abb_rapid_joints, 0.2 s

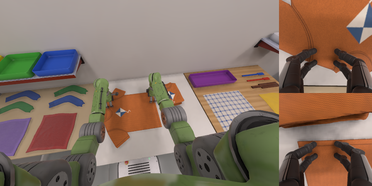R joints -2 5 59 22 147 104 -31, 564 -183 836, 0 0 -100, -100 0 0, 46, tips 18 -30 146, 18 31 147, -18 31 147, -18 -30 146. L joints -2 11 35 50 39 -116 41, 564 176 836, 0 -1 -100, -100 0 0, 45, tips 18 30 147, 18 -31 147, -18 -31 147, -18 31 146. Torso joints 769. Base. Head -8 55. Camera 103 -10 1605, 57 -8 -82, -14 -99 0
T_ROB_R: MoveAbsJ [-1.8,5.2,58.5,22.3,147.4,103.8,-30.6], vmax, fine, tool0;
T_ROB_R: g_MoveTo 45.6;
T_ROB_R: Set_thumb [18.4,-30.4,146.5];
T_ROB_R: Set_index [18.4,31.2,146.6];
T_ROB_R: Set_middle [-18.4,31.2,146.6];
T_ROB_R: Set_ring [-18.4,-30.5,146.2];
T_ROB_L: MoveAbsJ [-2.4,10.6,34.5,49.9,39.2,-116.3,41.1], vmax, fine, tool0;
T_ROB_L: g_MoveTo 45.2;
T_ROB_L: Set_thumb [18.4,30.4,146.7];
T_ROB_L: Set_index [18.4,-30.8,146.6];
T_ROB_L: Set_middle [-18.4,-30.9,146.6];
T_ROB_L: Set_ring [-18.4,30.7,146.3];
Set_torso [769.2];
Set_base [0.0,0.0,0.0];
Set_head [-8.1,55.0];

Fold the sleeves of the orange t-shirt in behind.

T_ROB_R: MoveAbsJ [-1.8,5.1,58.0,22.4,147.7,103.1,-30.3], vmax, fine, tool0;
T_ROB_R: g_MoveTo 18.5;
T_ROB_R: Set_thumb [18.4,-17.4,143.5];
T_ROB_R: Set_index [18.4,12.2,141.6];
T_ROB_R: Set_middle [-18.4,12.2,141.6];
T_ROB_R: Set_ring [-18.4,-11.5,141.2];
T_ROB_L: MoveAbsJ [-2.4,10.8,34.1,49.7,38.9,-115.8,40.8], vmax, fine, tool0;
T_ROB_L: g_MoveTo 24.0;
T_ROB_L: Set_thumb [18.4,19.4,144.7];
T_ROB_L: Set_index [18.4,-16.8,143.6];
T_ROB_L: Set_middle [-18.4,-16.9,143.5];
T_ROB_L: Set_ring [-18.4,16.7,143.3];
